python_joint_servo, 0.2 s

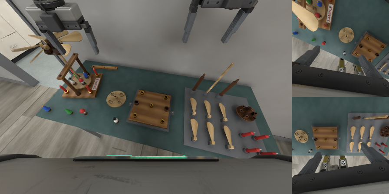R joints 122 42 -100 100 -65 98 -123, 419 -179 1187, 0 0 -100, 0 -100 0, 110. L joints 132 46 -125 100 -63 84 -135, 440 239 1134, 0 0 -100, 3 -100 0, 110. Torso joints 474. Base. Head 0 57. Camera 110 0 1334, 55 0 -84, 0 -100 0
right.servo_j([2.133, 0.740, -1.750, 1.743, -1.128, 1.702, -2.146])
right.gripper.move(0.110)
left.servo_j([2.304, 0.801, -2.180, 1.746, -1.099, 1.461, -2.350])
left.gripper.move(0.110)
torso.move(0.474)
base.move(0.000, 0.000, 0.000)
head.move(0.001, 0.994)

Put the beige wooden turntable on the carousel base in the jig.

right.servo_j([2.106, 0.850, -1.791, 1.742, -1.192, 1.696, -2.264])
right.gripper.move(0.070)
left.servo_j([2.180, 0.809, -2.159, 1.798, -1.197, 1.375, -2.277])
torso.move(0.473)
